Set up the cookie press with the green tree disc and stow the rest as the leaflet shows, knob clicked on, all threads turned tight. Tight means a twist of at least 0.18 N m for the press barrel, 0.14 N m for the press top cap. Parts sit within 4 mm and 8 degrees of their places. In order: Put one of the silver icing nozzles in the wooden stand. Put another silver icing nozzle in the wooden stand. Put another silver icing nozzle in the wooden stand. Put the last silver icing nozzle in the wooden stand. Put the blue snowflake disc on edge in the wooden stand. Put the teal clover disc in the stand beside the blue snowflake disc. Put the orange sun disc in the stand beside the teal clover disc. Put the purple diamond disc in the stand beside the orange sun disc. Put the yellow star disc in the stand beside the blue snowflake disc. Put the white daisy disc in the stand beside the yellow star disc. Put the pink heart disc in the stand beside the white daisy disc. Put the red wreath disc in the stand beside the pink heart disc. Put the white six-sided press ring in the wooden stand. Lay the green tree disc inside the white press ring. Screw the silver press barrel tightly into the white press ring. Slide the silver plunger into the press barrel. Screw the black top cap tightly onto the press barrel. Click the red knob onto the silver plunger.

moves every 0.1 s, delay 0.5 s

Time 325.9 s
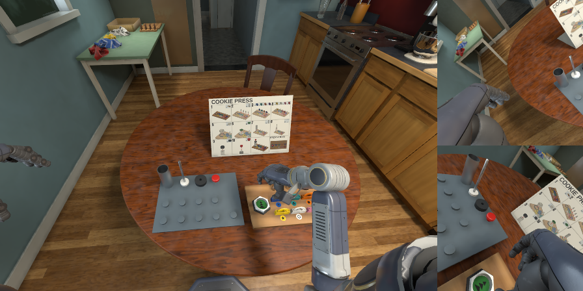C547 R543639328496600500443498582035t515513624i515581625m506544574r491540566l479539560e561634248 L401577296500600500508500400096t515512623i521394624m504394625r487393622l472396602e376580222

B479532500
R496497496 L495500494 B473542501
B469547501
B469548501
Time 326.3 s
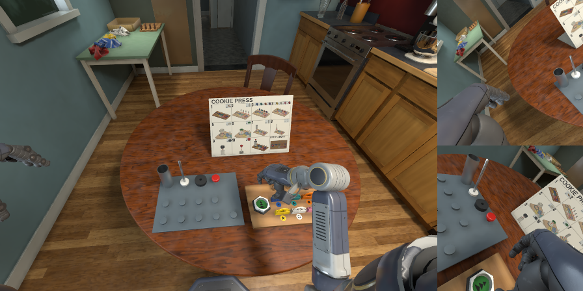C547 R543639328496600500443498582035t515513624i515581625m506544574r491540566l479539560e560634246 L401577295500600500508500400096t515512623i521394624m504394625r487393622l472396602e374580221

B472544500
B476536500
B483526500
B491513501
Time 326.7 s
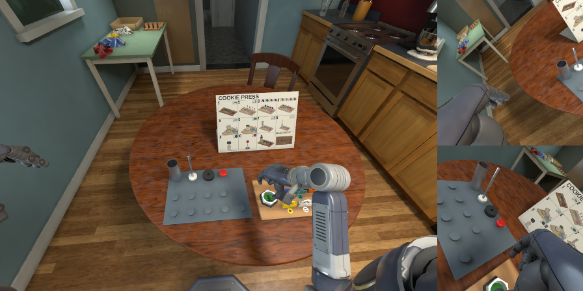C547 R543639327496600500443498582035t515513624i515581625m506544574r491540566l479539560e557634245 L401577295500600500508500400096t515512623i521394624m504394625r487393622l472396602e372580219

hold
hold
hold
hold
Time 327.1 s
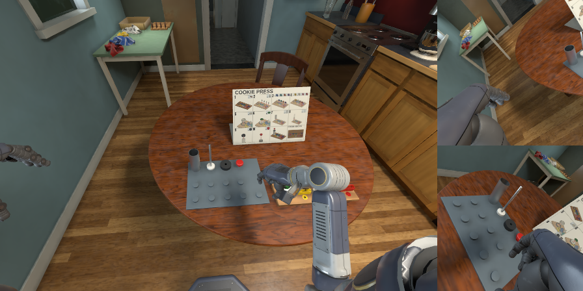C547 R544639328496600500442498582035t515513624i515581625m506544574r490540566l479539560e562634248 L402577296500600500508500400096t515512623i521394624m504394625r487393622l472396602e376580222

hold
hold
hold
hold
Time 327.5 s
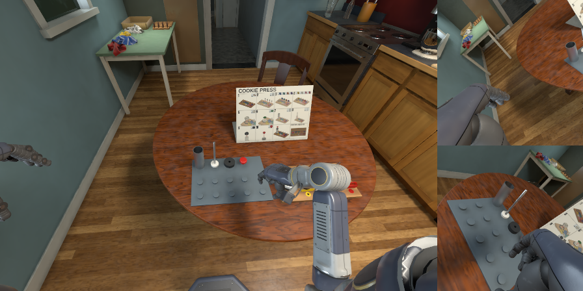C547 R543639328496600500443498582035t515513624i515581625m506544574r490540566l479539560e561634247 L402577296500600500508500400096t515512623i521394624m504394625r487393622l472396602e375580222

hold
hold
Rt500499500i501502500m500500501
Rt499493501i502508501m499501513
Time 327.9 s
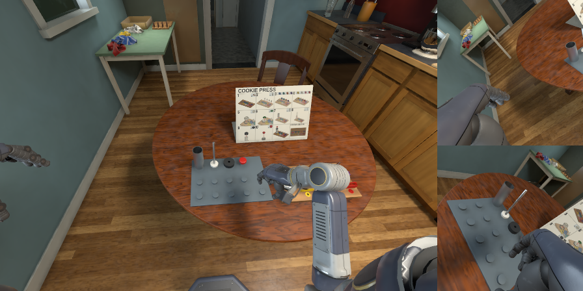C547 R543639328496600500443498582035t515513624i515581625m506544574r490540566l479539560e561634248 L402577295500600500508500400096t515512623i521394624m504394625r487393622l472396602e376580222

Rt500485501i505515501m499515536
Rt500480499i505516500m499547546
Rt500483498i506515498m501558534
Rm501541512
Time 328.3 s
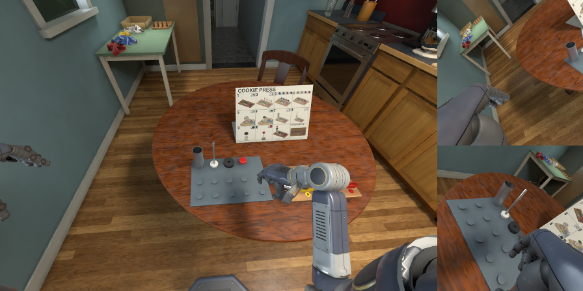C547 R543639328496600500443498582035t515512624i515581625m506544574r491540566l479539560e561634247 L402577295500600500508500400096t515512623i521394624m504394625r487393622l472396602e375580222

Rm501521501
hold
hold
hold
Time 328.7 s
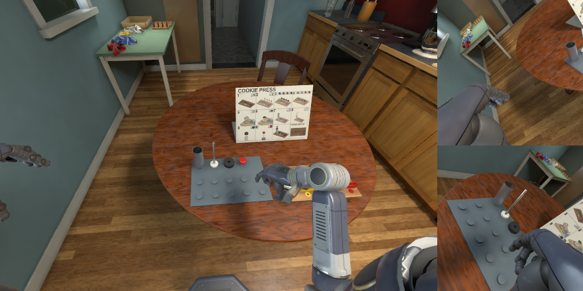C547 R543639328496600500443498582076t515495625i520599626m505573621r491540566l479539560e561634248 L402577295500600500508500400096t515512623i521394624m504394625r487393622l472396602e375580222

hold
R493500506500498500500t500510501i501491501m500495500
R483500513500496500500t500516501i501485501m500488500
R471500523500494500500t500515501i500487501m500489500
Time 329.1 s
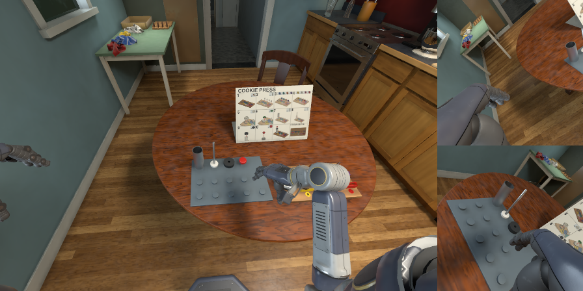C547 R543639328496600500443498582096t515488623i523605624m506606626r491540566l479539560e561634248 L402577295500600500508500400096t515512623i521394624m504394625r487393622l472396602e375580222

R462500531501492500500t500512500i500489500m500489500
R456500535501490500500t500506500i500496500m500489500
R453499536501490500500t500504500i500497500m500495500
R452499537502490500500i500498500m500495500
R451500538502490500500t500504500m500499500
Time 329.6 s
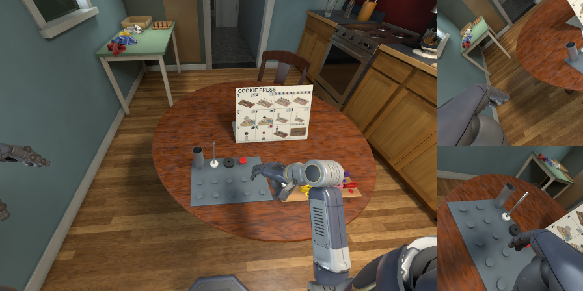C547 R538639332496600499439498579080t515500624i524593626m506597626r491540566l479539560e568633255 L402577296500600500508500400096t515512623i521394624m504394625r487393622l472396602e375580222

R452500538501490500500t500501500m500498500
R452499538502490501500t500503500i500499500m500498500
R453500538502490501500t500498500m500499500
R454500537502490500500
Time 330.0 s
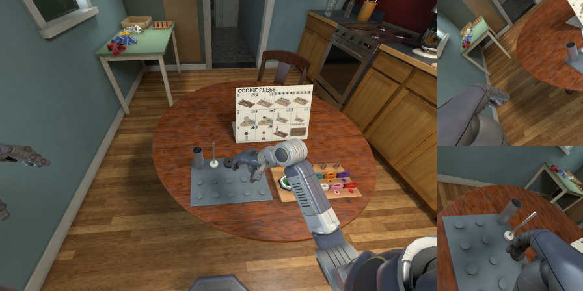C547 R518639348498600499428499570063t515509624i524586626m506587626r490540566l479539560e574624277 L402577295500600500508500400096t515512623i521394624m504394625r487393622l472396602e375580221

R457500534502490501500t500498500
R462500530502491501500
R473500522501494501500
R483500513501497500500
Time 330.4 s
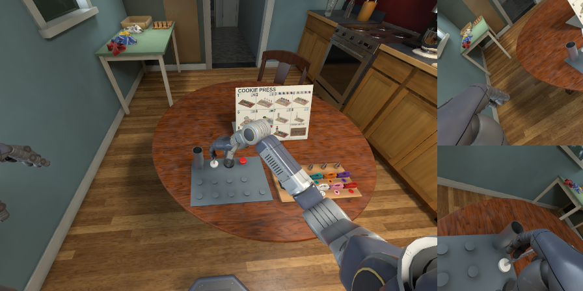C547 R497640365498600500418499557058t515511624i524584626m506584626r490540566l479539560e566612298 L402577295500600500508500400096t515512623i521394624m504394625r487393622l472396602e376580221

R493501506
R499500501501499501500
hold
hold
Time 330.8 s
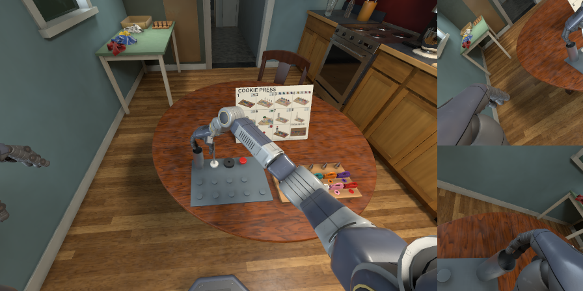C547 R479640379499600500411499545060t515509624i524584626m506584626r490540566l479539560e550599310 L402577295500600500508500400096t515512623i521394624m504394625r487393622l472396602e376580221

hold
hold
R502499499
hold
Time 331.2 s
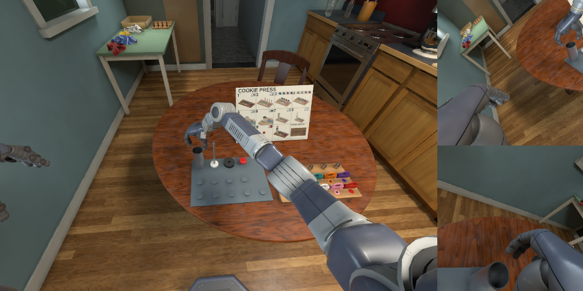C547 R476640382498600501410498543060t515509624i524584626m506584626r490540566l479539560e547597311 L402577295500600500508500400096t515512623i521394624m504394625r487393622l472396602e376580221

hold
hold
R501514498
R500527498
R500525498
